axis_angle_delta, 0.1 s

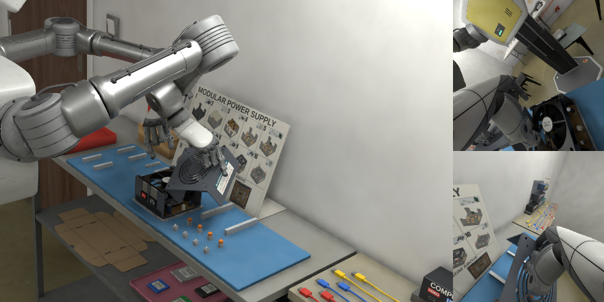R 619 -136 192, 35 4 -94, 13 -99 1, 15, tips 23 48 87, 11 110 134, 7 47 81, -11 43 72. L 574 26 185, 9 -30 -95, 94 35 -3, 49, tips 11 -6 134, 16 -96 136, 7 -47 80, -11 -43 72. Base. Camera -434 -1270 922, 64 65 -41, 74 -67 9

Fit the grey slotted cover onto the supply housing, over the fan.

right position: -1.7 3.0 -1.5; rotation: 0.33 0.13 -0.93 7.2; gripper: 0.0; thumb: 0.0 -0.1 0.0; index: 1.3 -7.9 -0.9; middle: 0.0 -0.1 -0.1; ring: 0.0 0.0 0.0
left position: 0.5 2.0 -0.1; rotation: 0.05 0.05 -1.00 7.3; gripper: 4.9; thumb: 0.0 0.0 0.0; index: -0.1 0.0 -0.1; middle: 0.0 0.0 0.0; ring: 0.0 0.0 0.0
